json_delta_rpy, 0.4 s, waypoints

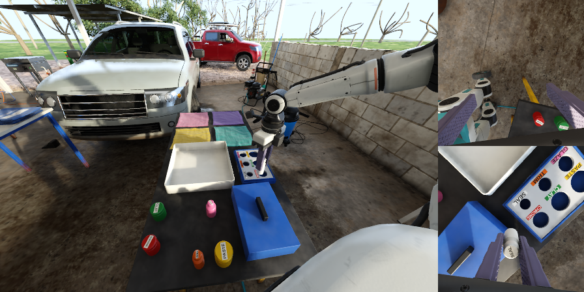R 434 -395 160, 0 0 -100, 23 -97 0, 27. L 320 320 338, 0 0 -100, 100 0 0, 128. Base. Head -29 37. Camera 146 -42 575, 70 -38 -61, -48 -88 0

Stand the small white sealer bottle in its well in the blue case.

{"right": {"position": {"x": 40.7, "y": -9.6, "z": -8.2}, "rotation": {"roll": 0.1, "pitch": 0.0, "yaw": -24.4}, "grip": 0.17}, "left": {"position": {"x": 0.1, "y": 0.0, "z": -0.1}, "rotation": {"roll": 0.0, "pitch": 0.0, "yaw": -0.1}}, "base": {"forward": -0.1, "left": 0.0, "turn_left": 0.0}, "head": {"pan": 0.1, "tilt": 0.1}}
